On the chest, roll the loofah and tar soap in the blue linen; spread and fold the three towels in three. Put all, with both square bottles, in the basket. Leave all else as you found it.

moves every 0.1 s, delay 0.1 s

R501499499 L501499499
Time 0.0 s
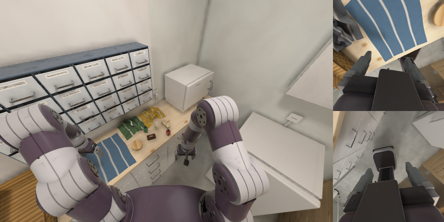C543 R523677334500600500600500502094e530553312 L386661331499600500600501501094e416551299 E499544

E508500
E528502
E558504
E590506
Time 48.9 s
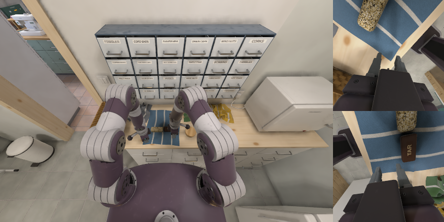C551 R508694354500600500500500600043e519572329 L456695347500600507536507407039e455570329 E500552

R504506486 L499507497498513501500
R504509486500500500497 L499508497498513501500
R504511485 L499509497497513500500
R503512485500500500497 L499510497497513500497
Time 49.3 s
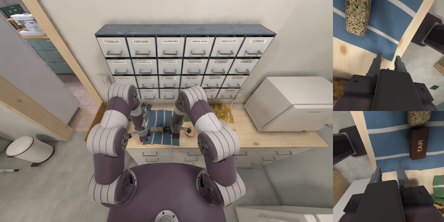C551 R510697348500600500500500600040e519573328 L456698346500600503516503401039e455572334 E500552

R502509489 L499507498499510500500
R502506493500500500497 L500504498500506500497
R501502496 L500501498500503500500
hold
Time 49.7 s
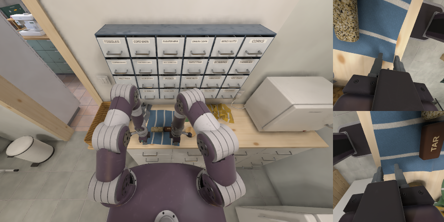C551 R511702343500600500500500600034e518576329 L455702345500600500500500400033e455576337 E500552

hold
hold
R500502499 L500502499
R500504500 L500504500
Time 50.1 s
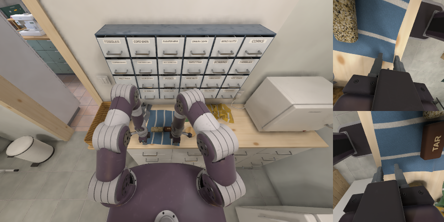C551 R511702343500600500500500600034e518576329 L455702345500600499500499400033e455576337 E500552

R500507501 L500507501
R501510501 L501510501
R501509500 L501509501
R500505500 L500505500
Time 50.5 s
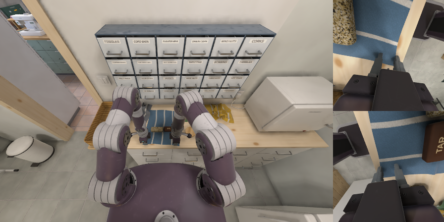C551 R511706344500600500500500600034e517580331 L455705346500600500500500400033e455579338 E500552

R500502499 L500505499499500500497
R500501499500500500497
R500501500
hold
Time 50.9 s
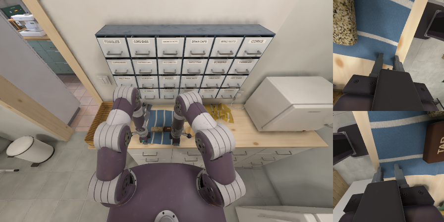C551 R511706344500600500500500600031e517580331 L455705347499600500500500400030e455579339 E500552

hold
hold
R500502499 L500503498499500500503
L500502498
L500502498
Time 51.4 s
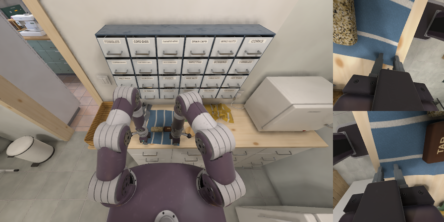C551 R511706344500600500500500600031e517580331 L455705347499600500500500400032e455579339 E500552

hold
hold
hold
L500502498500500499497
hold
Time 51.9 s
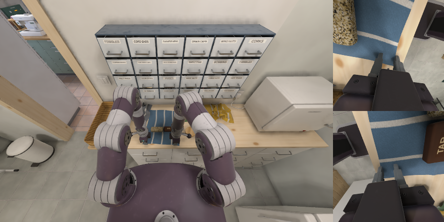C551 R511706344500600500500500600031e517580331 L455705347500600500500500400032e455579338 E500552

L500502498499500500500
hold
hold
hold
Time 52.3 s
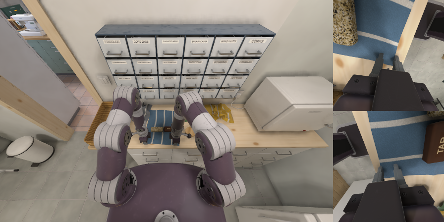C551 R511706344500600500500500600031e517580331 L455705347499600500500500400029e455579339 E500552

R500502500500500500494 L500502498500500500496
R500502501 L500502500500500500493
R500502502500500500493 L500502500499500500494
R501502502500500500493 L500502501499500500493
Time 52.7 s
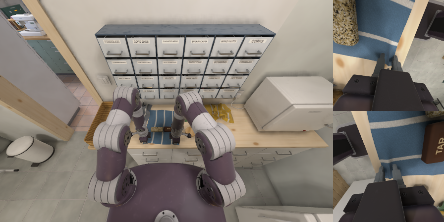C551 R511706345500600500500500600022e517580331 L455705348499600500500500400020e455579339 E500552

R501502502500500500493 L500502501
R500502502500500500493 L500502501500500499495
R500502502 L500502501
R500502502500500500497 L500502502499500500497
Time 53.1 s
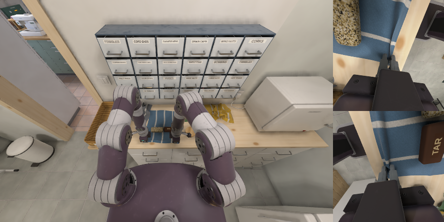C551 R511706346500600500500500600011e517581332 L455705348500600500500500400010e455579340 E500552

R500502502 L500502502
R500502502500500500497 L500502502500500500497
R500502502 L500502502
R501502502500500500497 L500502502
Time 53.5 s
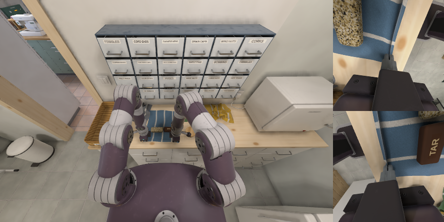C551 R511706347500600500500500600002e518581332 L455705349500600500500500400002e455579341 E500552

hold
hold
hold
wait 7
R501499499 L499499501
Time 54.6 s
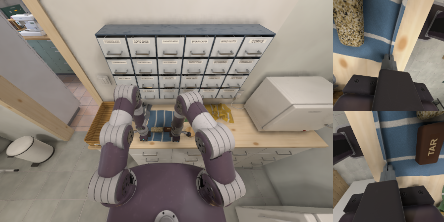C551 R511706348500600500500500600002e518581332 L455705350500600500500500400002e455579342 E500552

R501495500 L499495502500500501500
R500490501 L499491502
R500486502 L500488501
R501485503 L500487501
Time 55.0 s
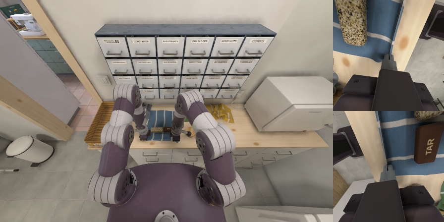C551 R511704347500600500500500600002e518578330 L455703350499600501500501400002e455576340 E500552

R501485505e504490495 L500486505e498490493
R501485507 L500486507e497491488
R501483509e505490494 L500483507e497489485
R501482511 L501483508
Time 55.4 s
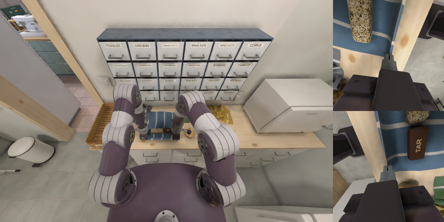C551 R511701350500600500500500600002e520577329 L455701352498600502500502400002e455575340 E500551

R501484514 L503482512
R501487516 L501486515
R501492517 L500493515
R501496517 L500496515
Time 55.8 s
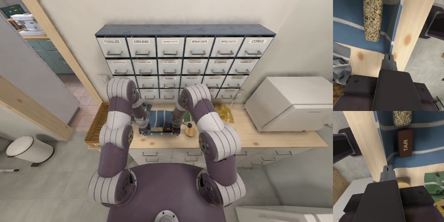C551 R511691357500600500500500600002e522571329 L455692357500600499500499400002e454569336 E500552

R501499518 L500498516
R500501519 L500500516
R500503519 L500501517
R500503518 L500502517
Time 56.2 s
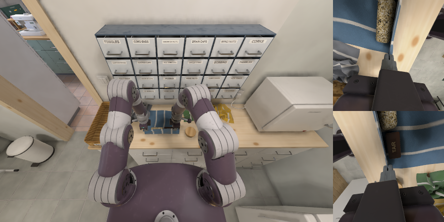C551 R511691366500600499500501600002e523574332 L455691365499600499500499400002e454571338 E500552

R501505517 L500504515
R501507516 L500506514
R500510515 L500509513
R500512512 L500510512
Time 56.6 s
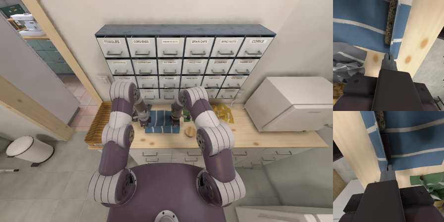C551 R511694374500600499500501600002e523580336 L455694372499600499500499400002e453577340 E500552

R500511509 L500508508
R501506505 L500505504
R501502501 L500502501
hold
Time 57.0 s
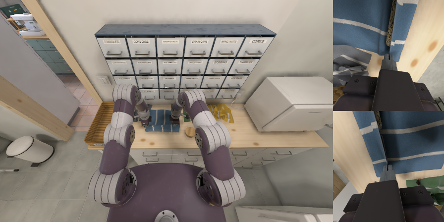C551 R511698377500600499500501600002e523584337 L455697376499600499500499400002e454580341 E500552

hold
hold
R500501501 L500501501
R500502502 L500502502
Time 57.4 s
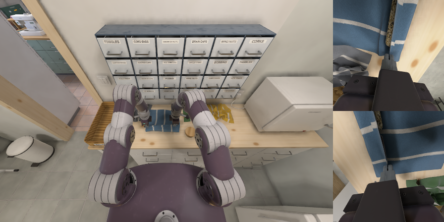C551 R511698377500600500500500600002e523584338 L455697376499600499500499400002e453580342 E500552

R501503504 L499504504
R501505505 L499505505
R501504504 L500504504
R501504502 L499504503
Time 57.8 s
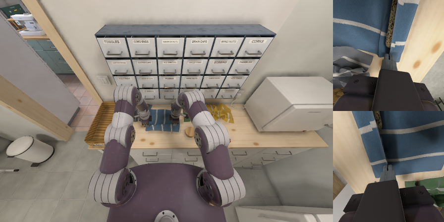C551 R510700379500600500500500600002e523587339 L455699378500600499500499400002e453582343 E500552

R502504501 L499503501
hold
hold
hold
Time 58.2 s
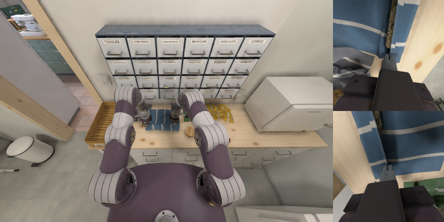C551 R510700381499600500500500600002e523588340 L455699379500600499500499400002e453583344 E500552

R502504499501500499524 L499502499500500500524
hold
hold
hold
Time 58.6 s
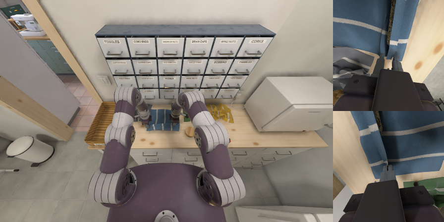C551 R511700381499600500500500600002e523587340 L455700379501600499500499400026e453584344 E500552

hold
hold
R500503498500500499500
hold
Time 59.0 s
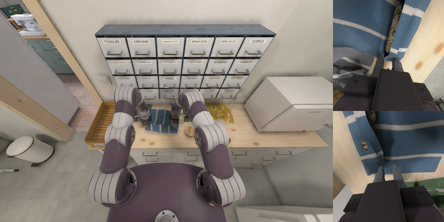C551 R511701380500600500500500600026e523588339 L455700379500600499500499400026e453583343 E500552

hold
hold
R501499499
hold
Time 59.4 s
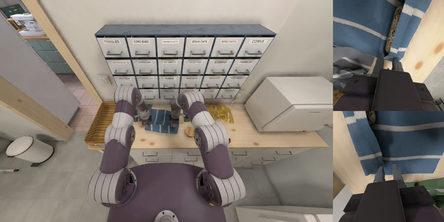C551 R511701380500600500500500600026e523588339 L455700378500600499500499400026e453583343 E500552

hold
R500499502 L500499503
R500498506 L500499507
R500498509 L500498510
R501497509 L500497510
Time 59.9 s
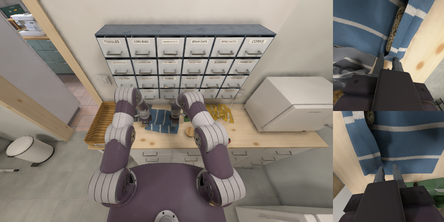C551 R511701382500600500500500600026e523589340 L455700381500600499500499400026e453585344 E500552

R501493506501502500500 L500493506502497500500
R500489501503505500500 L500489502504495500500
R500483499506508501500 L500483500505492500500
R500480499507510501500 L500480499506490500500
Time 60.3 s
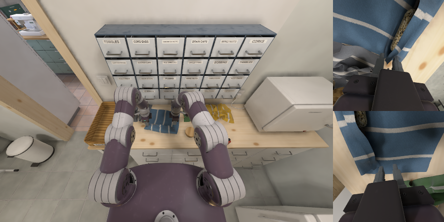C551 R511698384500600502503498600026e523587339 L455697383500600502504502400026e453583342 E500552

R500483499505509500500 L500483499505491500500
R500488499503506500500 L499488499503494500500
R500494500502503500500 L499494500502497500500
hold
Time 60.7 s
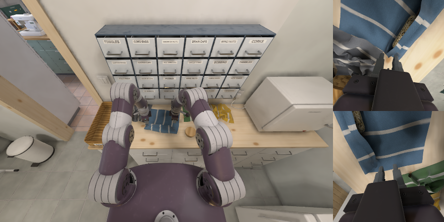C551 R511691385500599510516490598026e524580336 L455690384500600509516509402026e453576340 E500552

hold
hold
hold
R501499499501502500500 L501499499501498500500
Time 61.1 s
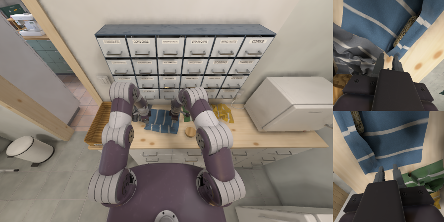C551 R511691384500599511517490598026e523580336 L455690384500600510517510402026e453575340 E500552

R501499500502505501500 L502499500503496499500
R502499502504508502500 L503499502505492499500
R502499503506511502500 L503499504506490498500
R503499503507513502500 L504499505507489498500
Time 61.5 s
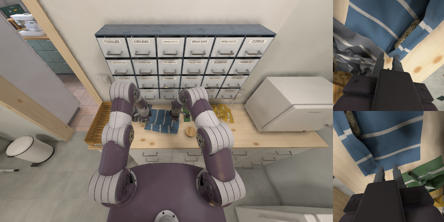C551 R511691385499599515526486595026e524579335 L456690385500599515526515405026e453575339 E500552

R502499503507513502500 L504499506507488498500
R502499504506513502500 L504499506507488498500
R502500504506513503500 L503499506507489498500
R503500505506513503500 L504500506507490497500
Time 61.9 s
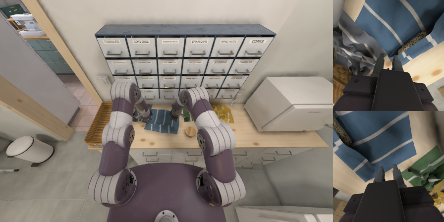C551 R512691387500597524545478587026e524578334 L457690388499597525543523413026e454574339 E500552

R503500505505512503500 L504500507506490497500
R502500505505512504500 L504500507506489496500
R502500505505512504500 L504500506506489496500
R503500505505512504500e502506497 L504500506507489497500e501504502
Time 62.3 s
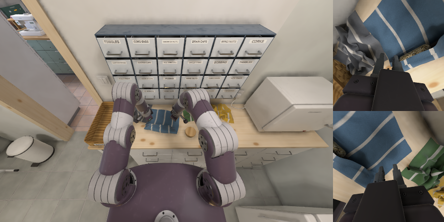C551 R513691390500595532562475574026e524579333 L458690391501594533557527422026e455575339 E500551

R503500505505513505500 L504501506507489497500e506504504
R502499507505513506500 L506505511509487495500e506508507
R502503507505512506504 L509509515511485492504e505514507
R502501509505512506500 L511506519513484490500e505513506
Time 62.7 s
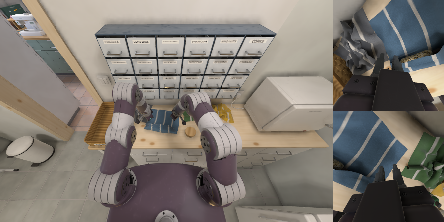C551 R514692393499592539577476559028e526582332 L457690393497593538565531431026e456575339 E500552

R502502508505512506500 L514504519513485488500e504512506
R502501509505511507500 L513502517511486489500e504511505
R503502509505512507500 L506501513508489492500
R503503510504512507500 L502502513507491494500e502510504
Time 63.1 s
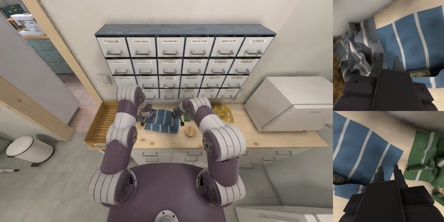C551 R515693398497589546590482540030e528588328 L462692402500585553582529452030e458580341 E500552

R502503511504512506500 L502503513506491494500e502511504
R502504511504512506500 L503504513505491494500e503512504
R502503511505512506500 L503504513505491494500e503512504
R503503512504513506500 L503503514504491493500e502513504
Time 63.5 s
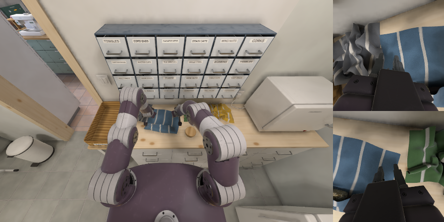C551 R516695403498586552597489522030e529595326 L463693408500581559591525466030e459585343 E500552

R504504512504513506506 L504504515503491493506
R504506513504513505500 L504506516503491492500
R504506515503513504500 L505507518502492491500
R504508516502513503500 L506508519501493490500
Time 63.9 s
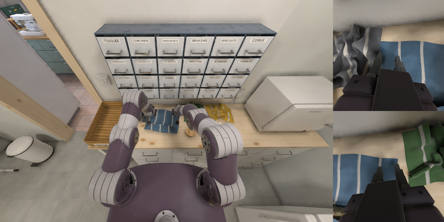C551 R517697410502583555600497501036e529603327 L465696416502579562597514480036e459591345 E500552

R504510516503513502500 L507509520501493489500
R503508513503510502500 L506508516501496490500
R502504508501507501500 L503505510501498492500e504513503
R502500503 L501500504e491534471
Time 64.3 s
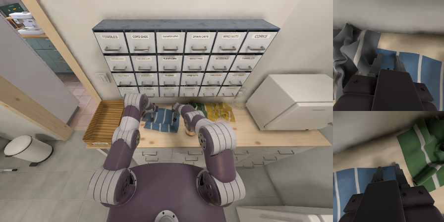C551 R519696416508582556599500486036e528607328 L467695423505578562599503489036e459595345 E500552

R501499500501501500500 Le491530471
L500500499e491531470
Le491530470
Le491530470
Le491530470
Le491530470
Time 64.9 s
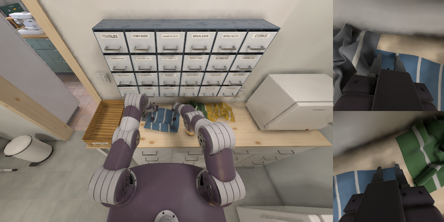C551 R519697416509582557599500485036e528609328 L467695423505578562599502489036e459595345 E500552

Le497510491
Le497510491
L500499499500500500500
R500500499
R499501498
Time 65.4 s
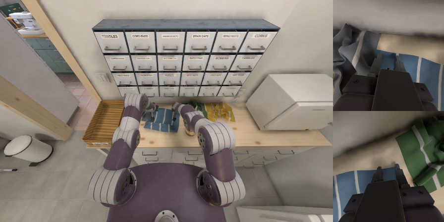C551 R519697416509582557599500485036e528609328 L467695423505578562599502489036e459595345 E500552

R499502498 L501500499500499500500
R498503498 L502503499
R498503497 L503504498500498500500
R498503497 L503504498500498500500
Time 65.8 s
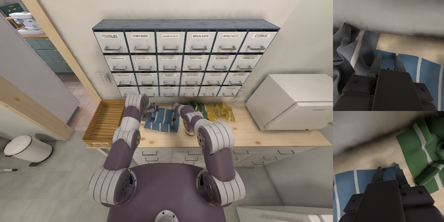C551 R518698416509582557599500485036e527610328 L468696423504578562600502491036e459596345 E500552

R499502498 L502503499500499500500
R499501499
L500504498
R500502499
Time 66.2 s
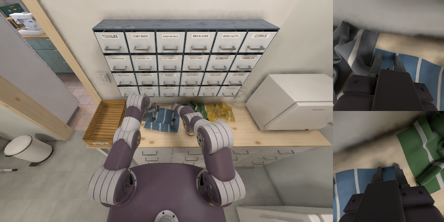C551 R518699416509582557599500485036e527611329 L469697424503578563600502492036e460597346 E500552

hold
hold
L499503498
L499502498
L499501498
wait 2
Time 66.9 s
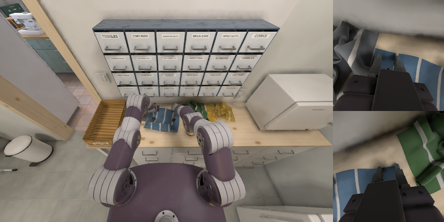C551 R518699416509582557599500485036e527611329 L469696424503578562600502492036e460597346 E500552

R499502498499500500496 L500501498500499500496
R498502499499500500493 L501502498500499500493
R498502499500500500495 L501502498500500501495
R498502499500500500494 L501502497499500501494
